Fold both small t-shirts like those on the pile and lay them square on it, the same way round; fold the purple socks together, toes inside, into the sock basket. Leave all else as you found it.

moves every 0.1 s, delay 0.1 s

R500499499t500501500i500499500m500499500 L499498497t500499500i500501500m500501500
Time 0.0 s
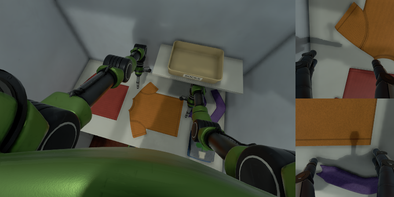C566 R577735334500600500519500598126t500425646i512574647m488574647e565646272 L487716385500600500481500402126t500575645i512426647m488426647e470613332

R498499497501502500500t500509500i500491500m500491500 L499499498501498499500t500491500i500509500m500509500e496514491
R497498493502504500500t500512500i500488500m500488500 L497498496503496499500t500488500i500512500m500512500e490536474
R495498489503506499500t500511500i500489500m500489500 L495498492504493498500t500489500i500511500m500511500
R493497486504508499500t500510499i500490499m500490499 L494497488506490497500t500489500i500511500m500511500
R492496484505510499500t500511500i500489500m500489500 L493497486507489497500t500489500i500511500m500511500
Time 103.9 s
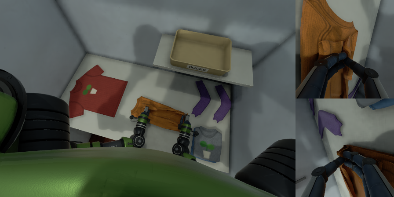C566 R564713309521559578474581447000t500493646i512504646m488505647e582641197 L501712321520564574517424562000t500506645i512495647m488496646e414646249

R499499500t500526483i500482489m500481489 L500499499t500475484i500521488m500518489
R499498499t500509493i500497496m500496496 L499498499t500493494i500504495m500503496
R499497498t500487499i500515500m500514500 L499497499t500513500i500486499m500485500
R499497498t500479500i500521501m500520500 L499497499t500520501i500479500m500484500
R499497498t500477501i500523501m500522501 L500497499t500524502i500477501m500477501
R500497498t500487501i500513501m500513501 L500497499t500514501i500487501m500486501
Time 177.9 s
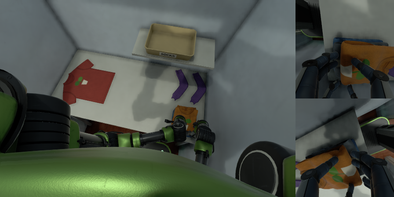C566 R577719289494600506447502415029t500476645i512522646m488523646e541641193 L552720294513599501526495597030t500524645i512477647m488477646e456654260

R499517499496500501500 L499517499496500501500
R500516500 L499516500
R499515499 L499515500
R499510499499500500500 L500510499499500500500
hold
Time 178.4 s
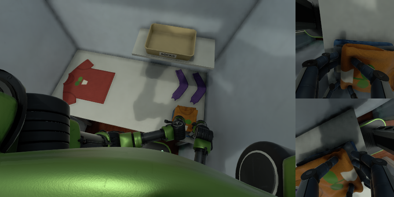C566 R577726288493600501447497415028t500477645i512522646m488523646e542643196 L552726294512599496526500597029t500523645i512477647m488477646e458653260

Rt500498501 L499505499t500502501
R500505499 Lt500502502
Rt500497501
hold
Rt500496502 Lt500503502
hold
Rt500502501i500496500m500495500 Lt500496501i500505500m500505500
R499505500t500503501 L499506500
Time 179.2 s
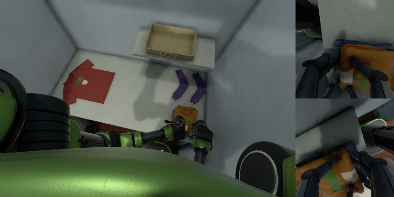C566 R578726289494600501447498415027t500478645i512522646m488522647e543643197 L552726294512599497525500597028t500522645i512478647m488478646e459653261

R500505501t500503501i500495500 L500506502t500495500i500505500
R500505502t500503501i500495500m500495500 L500506502t500501500i500505500m500505500
R500505502t500503501i500495500m500495500 L500506502i500505500m500505500
R499505503t500503501i500495500m500495500 L500505503i500505500m500505500
R499505503t500503501i500495500m500494500 L500505504i500505500m500505500
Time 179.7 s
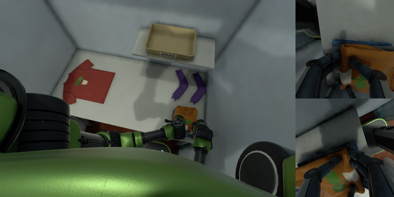C566 R578726290494600501447498415016t500483645i512516647m488517647e543643198 L553726295512599497525500597018t500519644i512484647m488484647e459653261

R499505504t500498501i500495500m500494500 L500505505i500505500m500505500
R500505504i500495500m500494500 L500505505i500506500m500505500
R499505504i500495500m500493499 L500505505i500506500m500505500
R499505504i500495500m500492499 Li500506500m500505500
Ri500494500m500492499 Li500507499m500506500
